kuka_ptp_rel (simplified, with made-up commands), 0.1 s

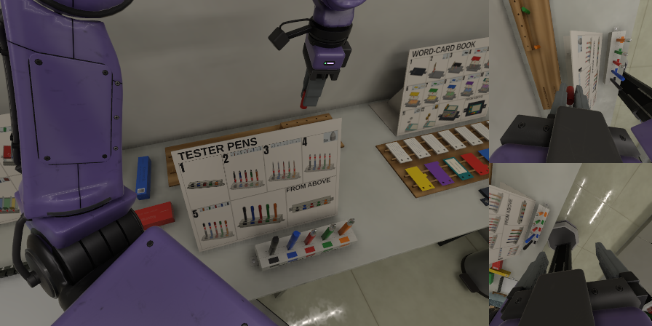R joints 170 39 42 112 -2 -107 80, 380 -188 416, 0 0 -100, 0 -100 0, 94. L joints 154 10 22 87 6 -86 -6, 527 173 345, 0 1 -100, -81 -59 -1, 18. Torso joints 765. Base. Head 36 54. Camera 109 43 672, 48 35 -81, 59 -81 0

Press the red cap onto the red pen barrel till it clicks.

L: PTP_REL {A1 0.98, A2 -1.22, A3 1.80, A4 3.35, A5 -0.58, A6 3.29, A7 0.06}
L: GRIP(0.1)
